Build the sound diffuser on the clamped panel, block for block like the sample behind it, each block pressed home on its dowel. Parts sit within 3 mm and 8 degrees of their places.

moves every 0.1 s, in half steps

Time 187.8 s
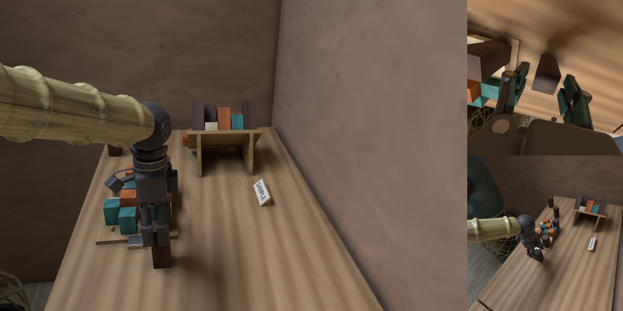C528 R463622400499600500515500401062e416511303

R498460503e488488493
R497460501e485490489
R497462501e487492490
R497470501
R496478502
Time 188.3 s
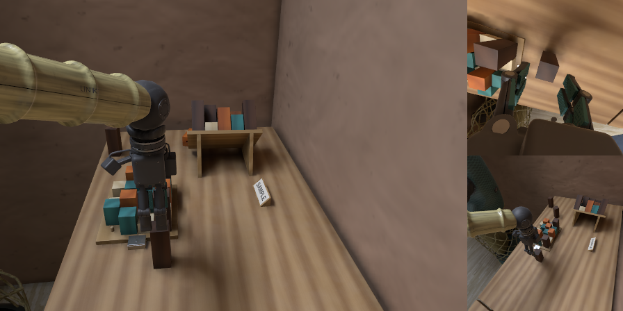C528 R463611400499600500515500401062e413508301

R496486502
hold
hold
R500500500
hold
R498508499
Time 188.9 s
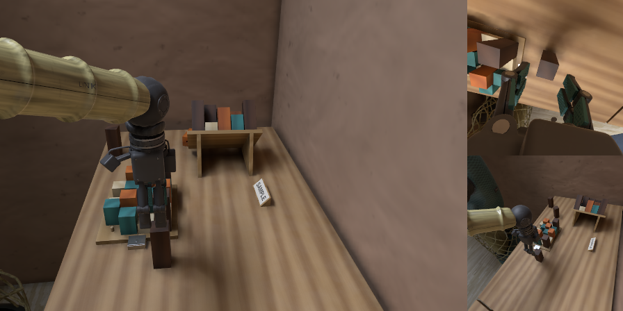C528 R462610400499600500515500401062e412507301

R498524499
R500538500e511514501
R502540501499500497500e512518502
R500534500501500498486
R497520501
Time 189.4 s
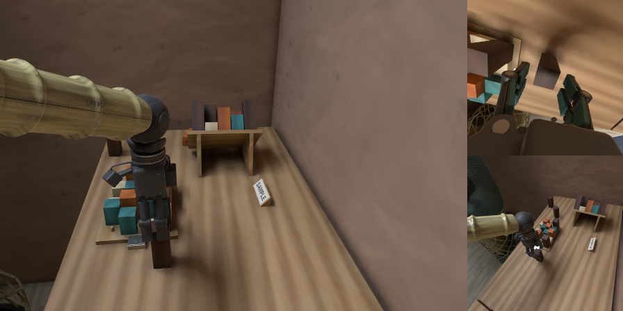C528 R463619400500600500515500401060e415510302

R497510501500500500500
hold
hold
R500498500500500500460
R500500500500500500460
